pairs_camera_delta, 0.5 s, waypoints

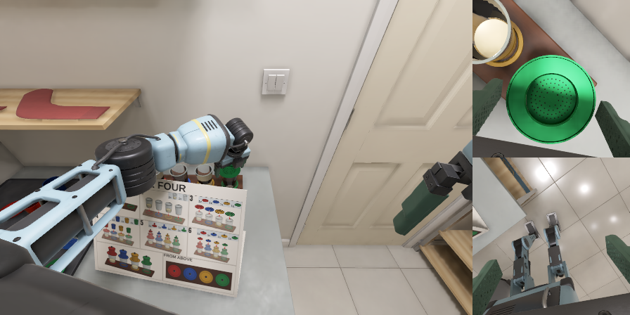R 255 92 210, 0 76 64, 92 25 -30, 110. L -26 46 748, -15 57 81, 86 -33 39, 99. Base. Head 15 40. Camera 620, 0 -77 -64

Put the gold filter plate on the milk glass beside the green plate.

R: position x=+0 y=+0 z=+0 | L: position x=-125 y=-55 z=-134 rotation rx=-3.2 ry=-2.9 rz=-5.4 grip=+5 | base forward=+0 left=+0 turn_left=+0.0 | head pan=-0.2 tilt=+0.0
